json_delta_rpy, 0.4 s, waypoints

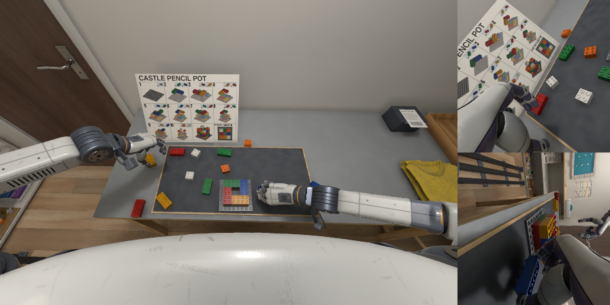R 359 -156 39, 65 17 -74, -25 97 0, 39, tips 15 7 125, 15 80 126, 6 43 71, -10 40 63, -21 39 57. L 450 260 141, 0 0 -100, -82 57 0, 54, tips 15 -12 125, 24 -81 126, 7 -82 125, -10 -40 66, -21 -39 59. Base. Head -1 58. Camera 118 -2 696, 53 -1 -85, -2 -100 0

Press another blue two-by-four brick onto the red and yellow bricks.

{"right": {"position": {"x": 2.7, "y": -0.5, "z": 5.2}, "rotation": {"roll": -4.7, "pitch": 18.0, "yaw": -0.8}, "grip": 0.25, "thumb": {"thumb_x": 1.1, "thumb_y": 30.8, "thumb_z": -5.0}, "index": {"index_x": 3.4, "index_y": -29.9, "index_z": -6.9}, "middle": {"middle_x": 0.0, "middle_y": 0.1, "middle_z": -4.8}, "ring": {"ring_x": 0.0, "ring_y": -0.1, "ring_z": -4.7}, "little": {"little_x": 0.1, "little_y": 0.0, "little_z": -2.8}}, "left": {"position": {"x": 1.0, "y": 0.1, "z": -0.3}, "grip": 0.57, "thumb": {"thumb_x": 0.1, "thumb_y": 0.2, "thumb_z": 0.0}, "index": {"index_x": 0.0, "index_y": -0.2, "index_z": 0.0}, "middle": {"middle_x": -0.1, "middle_y": -0.2, "middle_z": 0.6}, "ring": {"ring_x": -0.1, "ring_y": 0.1, "ring_z": 0.0}, "little": {"little_x": 0.3, "little_y": -0.1, "little_z": 0.0}}, "base": {"forward": -0.1, "left": 0.1, "turn_left": 0.0}}
